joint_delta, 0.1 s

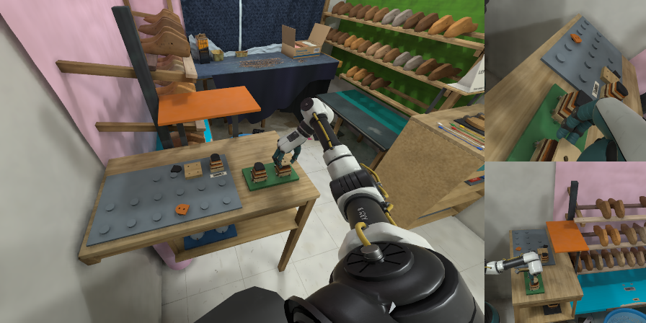R joints 35 48 66 79 -105 -83, 449 -492 81, 3 0 -100, 26 97 0, 38, tips 15 19 124, 24 73 125, 6 73 126, -10 43 56, -22 42 51. Torso joints 457. Base. Head -31 44. Camera 62 -50 624, 62 -38 -69, -52 -85 0

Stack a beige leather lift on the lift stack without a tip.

R498497497497503496485t501511498i499494499m499495498r500500500l500500500 B500500500
